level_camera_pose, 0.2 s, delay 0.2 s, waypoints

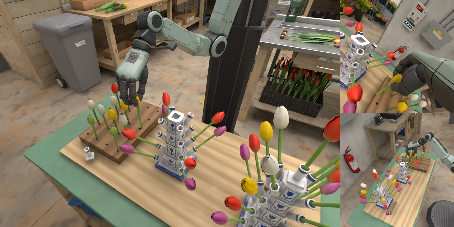R -127 389 527, -8 99 -10, -43 -13 -89, 20, tips 20 36 149, 30 74 149, 8 76 149, -13 50 72. Camera 1431, -1 66 76, 100 2 0
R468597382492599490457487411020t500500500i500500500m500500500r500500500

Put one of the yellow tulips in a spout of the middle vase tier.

R478587362481598500452491413005t500505499i500498500m499497499r500501499
